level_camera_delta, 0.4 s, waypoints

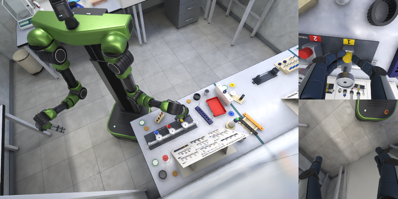R -848 1110 390, 0 100 0, 100 0 -7, 126, tips 0 -75 146, 12 74 147, -12 74 147. L 123 1155 448, 2 100 -10, 91 2 41, 13, tips 0 15 143, 12 -14 146, -12 -15 146. Base. Camera 1218, -9 87 48, 99 10 0

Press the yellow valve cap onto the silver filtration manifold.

R500500500500500500500t500500500i500500500m500500500 L499518501501500501487t500468481i500527487m500527486 B500500500
